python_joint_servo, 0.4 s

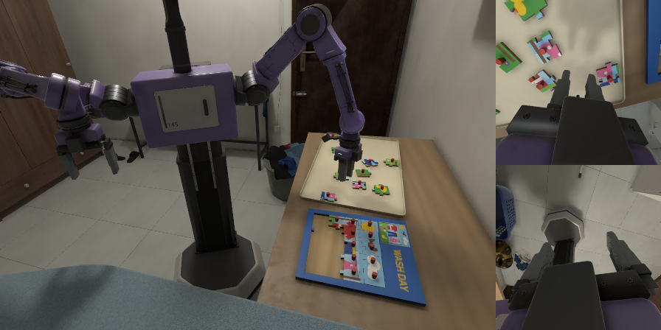R joints 155 63 42 127 86 104 -161, 381 -248 295, 0 0 -100, 0 -100 0, 94. L joints 153 31 -50 121 16 -22 -30, 260 538 78, 1 0 -100, 51 -86 0, 30. Torso joints 752. Base. Camera 1068 89 649, -86 9 -50, 15 99 -7
right.servo_j([2.708, 1.095, 0.729, 2.224, 1.493, 1.806, -2.804])
right.gripper.move(0.094)
left.servo_j([2.678, 0.534, -0.874, 2.111, 0.277, -0.392, -0.521])
left.gripper.move(0.030)
torso.move(0.752)
base.move(0.000, 0.000, 0.000)

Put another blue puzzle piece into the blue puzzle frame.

right.servo_j([2.707, 1.094, 0.729, 2.223, 1.492, 1.806, -2.804])
left.servo_j([2.815, 0.673, -1.151, 2.113, 0.269, -0.340, -0.609])
